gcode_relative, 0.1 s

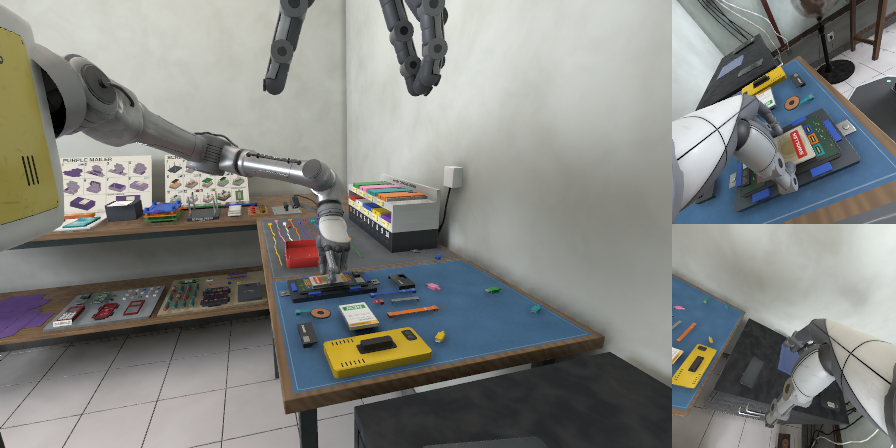R 515 -67 408, 0 0 -100, 100 0 0, 104, tips 9 -10 133, 25 112 135, 7 113 135, -11 113 131. L 493 386 29, -12 -3 -99, -26 96 0, 30, tips 14 -18 125, 16 -82 124, 7 -47 74, -11 -44 65. Base. Camera 491 -381 364, 4 97 -25, 100 -4 -2

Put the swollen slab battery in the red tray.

T2 G91 G1 X0.0 Y0.5 Z1.8 A0.1 B-0.2 C0.0 S15.7
T2 M100 (index) 0.1 1.1 -0.5
T2 M100 (middle) 0.0 0.0 -0.9
T2 M100 (ring) 0.0 -0.1 -0.9
